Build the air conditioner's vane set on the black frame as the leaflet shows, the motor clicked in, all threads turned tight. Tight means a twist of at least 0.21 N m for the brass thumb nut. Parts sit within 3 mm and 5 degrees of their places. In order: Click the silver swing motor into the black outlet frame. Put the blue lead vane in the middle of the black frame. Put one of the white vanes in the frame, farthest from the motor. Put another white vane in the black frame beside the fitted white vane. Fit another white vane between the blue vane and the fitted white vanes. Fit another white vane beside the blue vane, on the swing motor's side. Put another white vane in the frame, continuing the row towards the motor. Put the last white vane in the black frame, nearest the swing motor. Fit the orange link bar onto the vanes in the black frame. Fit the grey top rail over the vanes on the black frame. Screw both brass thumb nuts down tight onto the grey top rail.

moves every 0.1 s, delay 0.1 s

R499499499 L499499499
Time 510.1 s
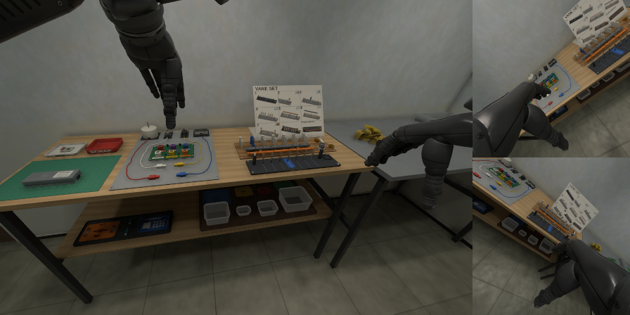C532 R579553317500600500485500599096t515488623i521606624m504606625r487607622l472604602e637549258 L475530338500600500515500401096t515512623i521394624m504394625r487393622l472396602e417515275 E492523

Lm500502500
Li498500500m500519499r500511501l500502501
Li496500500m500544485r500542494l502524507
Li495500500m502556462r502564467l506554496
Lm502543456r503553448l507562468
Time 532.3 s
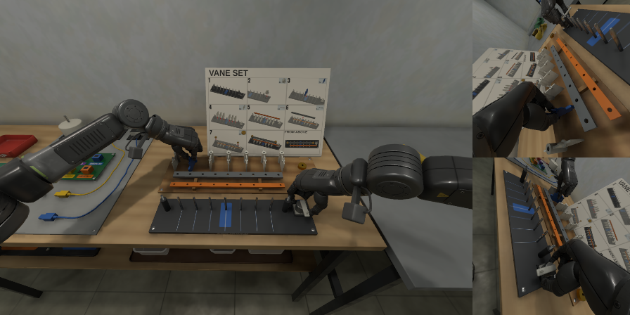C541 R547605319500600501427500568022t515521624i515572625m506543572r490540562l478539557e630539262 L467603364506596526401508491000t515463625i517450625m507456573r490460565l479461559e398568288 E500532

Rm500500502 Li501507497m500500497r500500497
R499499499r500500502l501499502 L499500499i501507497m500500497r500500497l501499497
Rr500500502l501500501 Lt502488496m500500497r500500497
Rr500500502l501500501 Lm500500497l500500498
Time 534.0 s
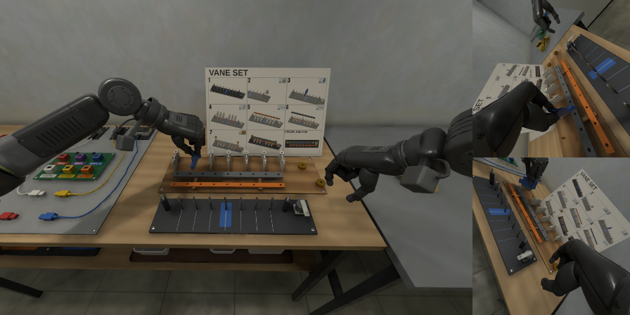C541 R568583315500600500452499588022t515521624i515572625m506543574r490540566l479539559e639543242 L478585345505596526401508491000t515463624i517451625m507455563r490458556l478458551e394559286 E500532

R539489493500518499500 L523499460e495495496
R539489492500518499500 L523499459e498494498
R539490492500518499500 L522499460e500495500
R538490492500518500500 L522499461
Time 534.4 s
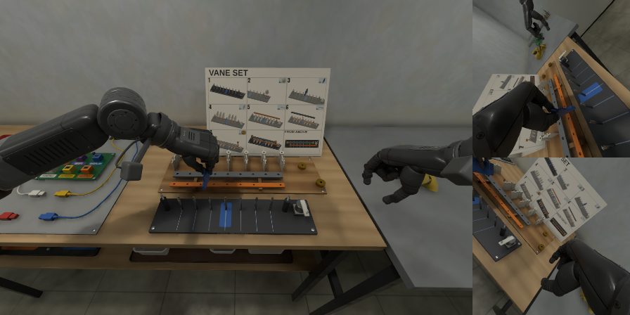C541 R585579312500600501478499597022t515521624i515572625m506543574r490540566l479539559e641552232 L488585328505596526401508491000t515463624i517451625m507455563r490458556l478458551e392557285 E500532

R534491493499516500500 L519499466
R529491494499514499500 L516500472
R521493496500511499500 L510503480499500499500
R513495497500507499500 L505504488
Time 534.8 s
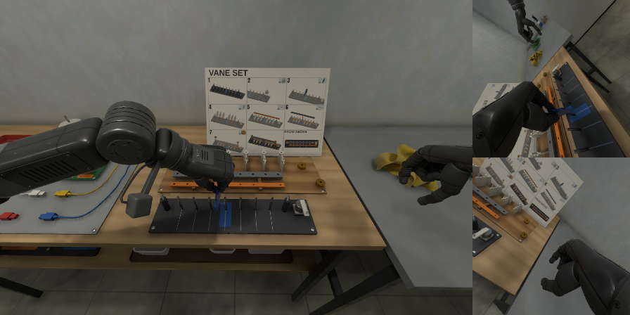C541 R598576310500600500499500600022t515521624i515572625m506543574r490540566l479539559e641557227 L495585316506596526401508491000t515463624i517451625m507455563r490458556l478458551e394556286 E500532

R505497498
hold
R499499499 L499499499t503487496i501505498r500499500
hold
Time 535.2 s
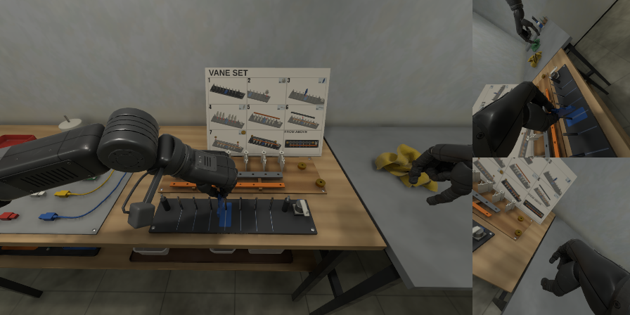C541 R600576310501600500501500600022t515521624i515572625m506543574r490540566l479539559e642558226 L496586314506597525401509491000t515463624i517450625m507455563r490458556l478458551e394557286 E500532

hold
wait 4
R498498500
hold
hold
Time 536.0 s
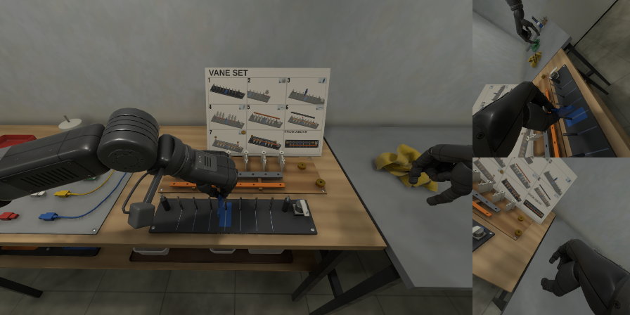C541 R600576310501600500501500600022t515521624i515572625m506543574r490540566l479539559e642558226 L496586314506597525401509491000t515463624i517450625m507455563r490457556l478458551e394557286 E500532

hold
L500499500500499500500
L501500500500497502500
L503500500499495503500
L504500500499495503500
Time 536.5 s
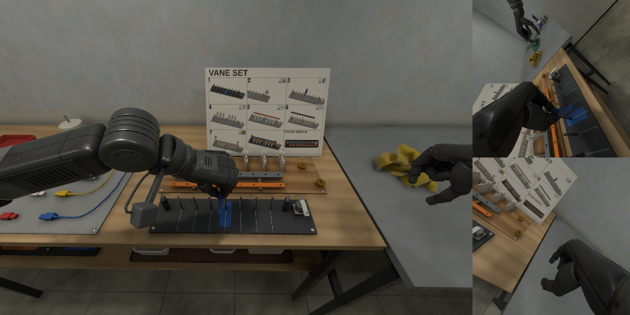C541 R599575310501600500501500600022t515521624i515572625m506543574r490540566l479539559e642557227 L496586315504597525401507489000t515463624i517450625m507455563r490457556l478458551e395556287 E500532

L502500500499496503500
L501502500
L499504500
L499505499
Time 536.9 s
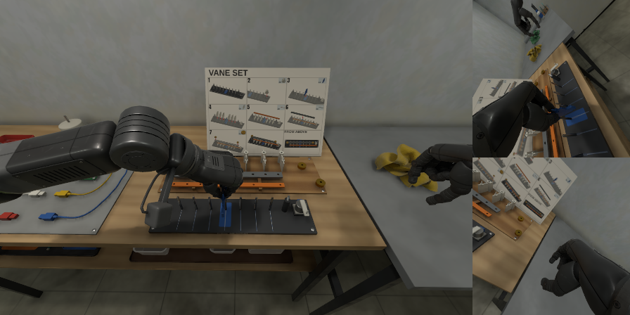C541 R599576310501600500501500600022t515521624i515572625m506543574r490540566l479539559e641557227 L498588315499597524401503483000t515463624i517450625m507455563r490457556l478458551e398555289 E500532

L499505498
hold
L499501499
hold
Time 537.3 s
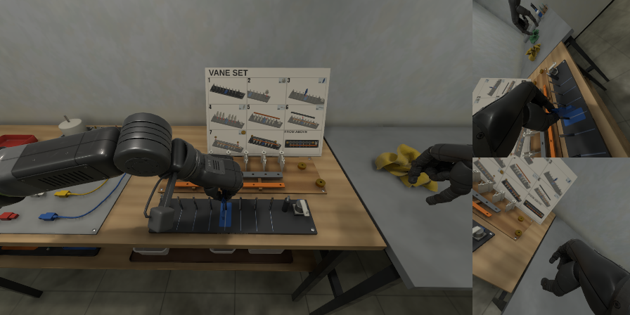C541 R599576310501600500501500600022t515521624i515572625m506543574r490540566l479539559e642557227 L498589315499597524401503483000t515463624i517450625m507455563r490457556l478458551e398556289 E500532

hold
L499500499
L499506499
L499513499499499500500
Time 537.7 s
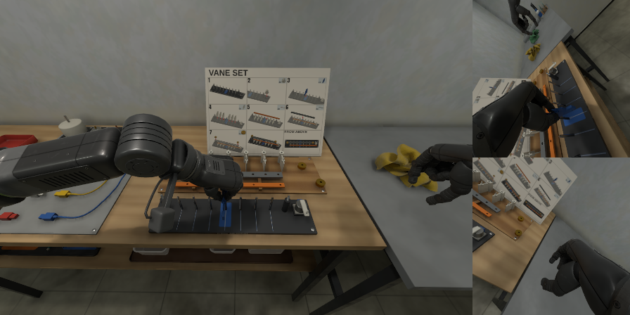C541 R599576310501600500501500600022t515521624i515572625m506543574r490540566l479539559e642557227 L498591315499597524401503483000t515463624i517450625m507455563r490457556l478458551e398557289 E500532

L498519499e497507498
L498521500
L499518499
L499513499499500500500t502490497i500504499
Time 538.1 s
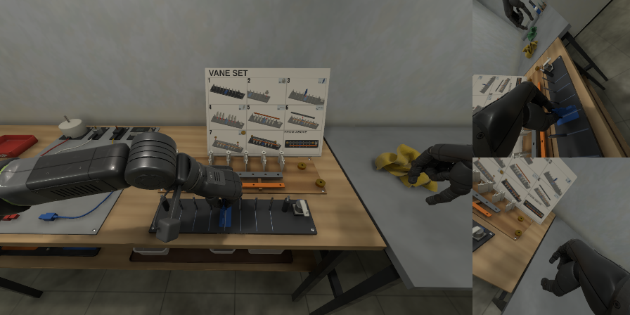C541 R599576310501600500501500600022t515521624i515572625m506543574r490540566l479539559e642557227 L497600315499597523402503483000t515463624i517450625m507455563r490457556l478458551e397560289 E500532

L499507499t501497499i500501500
Lt500501500i500499500
Lt500502500
Lt500502500i500499500
